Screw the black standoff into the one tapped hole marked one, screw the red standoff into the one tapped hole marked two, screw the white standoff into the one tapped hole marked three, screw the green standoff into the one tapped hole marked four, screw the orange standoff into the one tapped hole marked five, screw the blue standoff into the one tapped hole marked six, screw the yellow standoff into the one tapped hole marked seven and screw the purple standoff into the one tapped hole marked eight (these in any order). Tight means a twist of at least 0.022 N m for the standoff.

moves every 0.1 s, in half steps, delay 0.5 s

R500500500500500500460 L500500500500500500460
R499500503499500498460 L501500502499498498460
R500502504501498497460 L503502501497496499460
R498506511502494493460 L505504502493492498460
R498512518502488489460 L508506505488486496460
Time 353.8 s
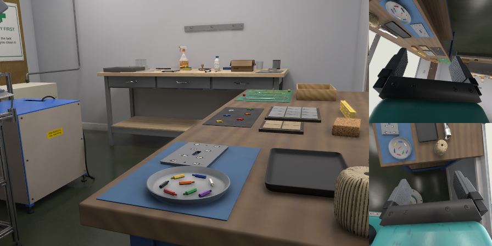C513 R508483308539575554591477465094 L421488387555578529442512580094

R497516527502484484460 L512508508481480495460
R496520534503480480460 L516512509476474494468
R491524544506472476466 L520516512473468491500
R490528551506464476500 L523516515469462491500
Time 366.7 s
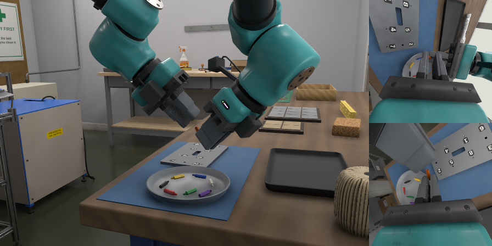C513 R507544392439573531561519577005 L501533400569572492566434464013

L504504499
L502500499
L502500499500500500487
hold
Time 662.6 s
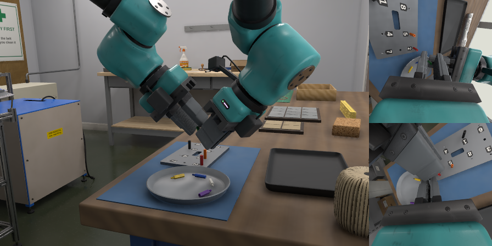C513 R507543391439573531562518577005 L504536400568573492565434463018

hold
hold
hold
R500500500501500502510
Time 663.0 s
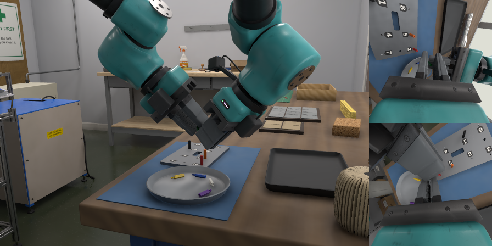C513 R507543391439573531562519577005 L505537400569572493565434462014

R500500500501500502509
hold
hold
R503500497
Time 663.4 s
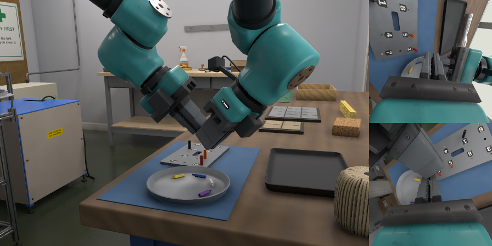C513 R507543391440573531562519577005 L505536400569572493565435462004

R510498492
R527488475 L499500503504504500500
R548472452 L495500508513512501500
R556462440 L491502516527528504500
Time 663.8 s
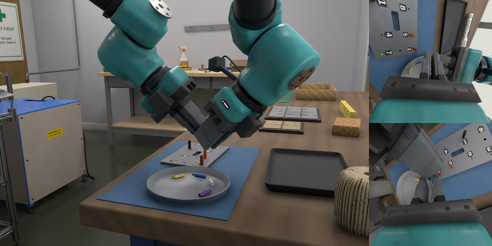C513 R507543391439573531561519577014 L505537400569572493565434462004

R552460441 L487504527544544509500
R537472456501496497500 L485508534554556511500
R516488481507490495500 L483508539558564512500
R501498497514480492500 L481514539556566513500
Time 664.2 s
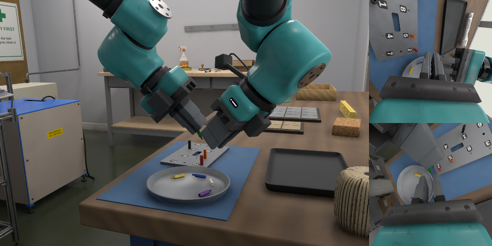C513 R511542387439573531562519577014 L504537400568573493564436459004

R498500501525470488500 L482520537553562514500
R500500500536458482500 L485528529544552513500
R500500500546446476500 L491530521529538508500
R500500500551438472500 L495530510515522505500
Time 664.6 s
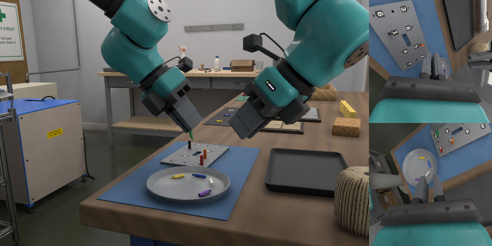C513 R521534377439573531560517578014 L501538406561579496546461420004

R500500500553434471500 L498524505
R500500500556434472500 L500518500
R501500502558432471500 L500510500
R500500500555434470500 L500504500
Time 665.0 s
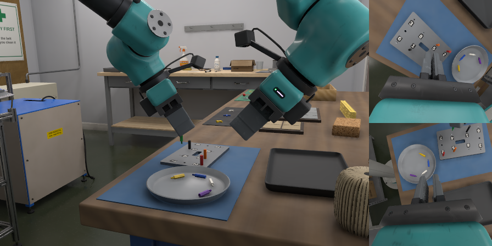C513 R520534376439573531543498590014 L498542413553585500511493401004

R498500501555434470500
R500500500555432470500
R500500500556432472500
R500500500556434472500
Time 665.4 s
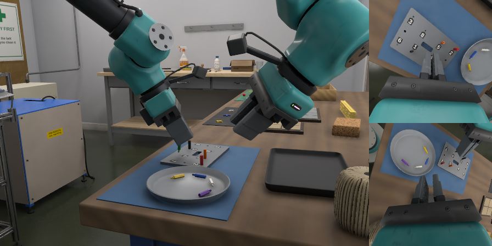C513 R520534376439573531485451586014 L497547414551586501501500400004

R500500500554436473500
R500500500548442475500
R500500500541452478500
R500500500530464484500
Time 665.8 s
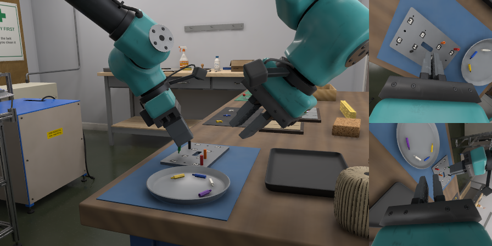C513 R520534377439573531438432540014 L497548415551586501502500400004

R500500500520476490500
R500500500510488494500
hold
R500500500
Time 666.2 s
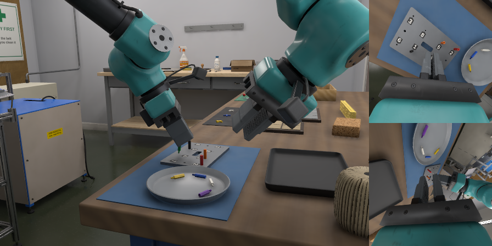C513 R520534377439573531421442481014 L497548415551586501502500400004

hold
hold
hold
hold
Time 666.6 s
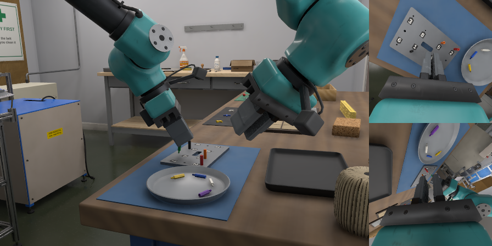C513 R520534377439573531422451462014 L497548415551586501502500400004

L495502498
L495504498
L500504500
L504504500
L504502500
L504502500
L504502500
L504502500
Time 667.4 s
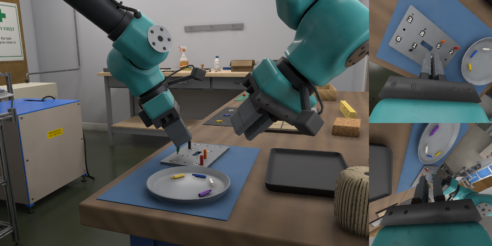C513 R520534377439573531422451462014 L497548414551586501502500400004

L505502502
hold
L503502501
L500500500
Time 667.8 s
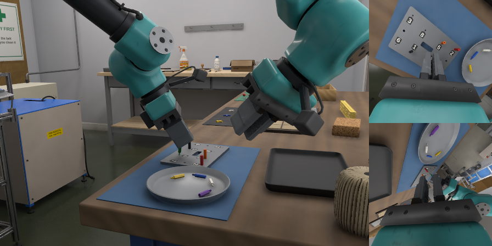C513 R520534377439573531422451462014 L498549414551586501502500400004

hold
hold
hold
hold
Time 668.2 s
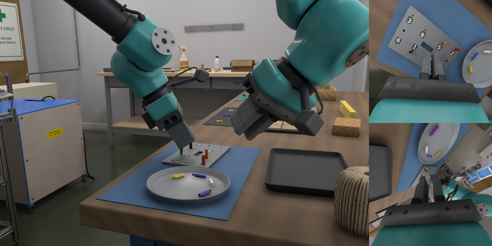C513 R520534376439573531422451462014 L498549415551586501502500400004

hold
L501502497502514506500
L500502496502532510500
L500502494502548510500
L498502494500562506500
L496502495495568493500
L492500497489566483500
L492500497490568485500
L492500497493566492500
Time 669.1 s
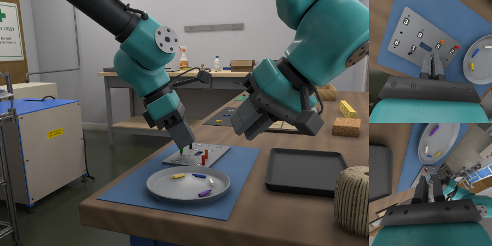C513 R520534377439573531422451462014 L498549414547588496490501400004

L496502495502556499500
L499502496508540505500
L501498497508522505500
L501494497
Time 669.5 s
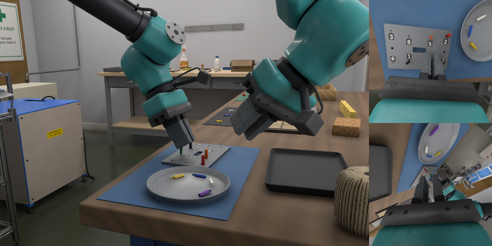C513 R520534377439573531422451462014 L497549413543586471445500417004

L500492500
hold
hold
L500500500
